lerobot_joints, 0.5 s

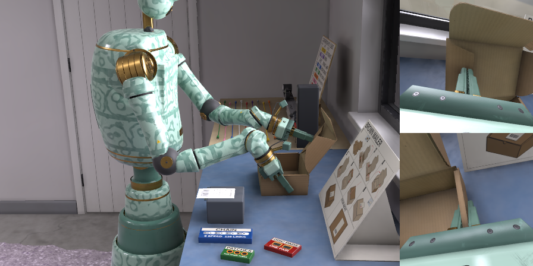R joints 18 11 -14 95 32 -84 35, 544 -219 27, 57 4 -82, 8 -100 0, 9. L joints 39 -1 -52 77 -14 -59 74, 625 -32 146, 93 -15 -33, -16 -99 -2, 2. Torso joints 382. Base. Camera 482 -1861 702, -13 95 -28, 99 13 -4
{"right_j1.pos": 18.1, "right_j2.pos": 11.3, "right_j3.pos": -13.9, "right_j4.pos": 95.3, "right_j5.pos": 32.1, "right_j6.pos": -84.0, "right_j7.pos": 35.1, "right_grip.pos": 8, "left_j1.pos": 39.0, "left_j2.pos": -0.9, "left_j3.pos": -51.6, "left_j4.pos": 77.0, "left_j5.pos": -13.9, "left_j6.pos": -58.7, "left_j7.pos": 73.7, "left_grip.pos": 2, "t1.pos": 381.7, "forward.pos": 0.0, "left.pos": 0.0, "turn_left.pos": 0.0}

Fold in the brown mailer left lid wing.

{"right_j1.pos": 17.6, "right_j2.pos": 11.7, "right_j3.pos": -14.4, "right_j4.pos": 95.1, "right_j5.pos": 31.3, "right_j6.pos": -82.0, "right_j7.pos": 34.3, "right_grip.pos": 29, "left_j1.pos": 30.7, "left_j2.pos": -2.7, "left_j3.pos": -49.5, "left_j4.pos": 93.4, "left_j5.pos": -7.3, "left_j6.pos": -77.8, "left_j7.pos": 70.9, "left_grip.pos": 8, "t1.pos": 380.9, "forward.pos": 0.0, "left.pos": 0.0, "turn_left.pos": 0.0}
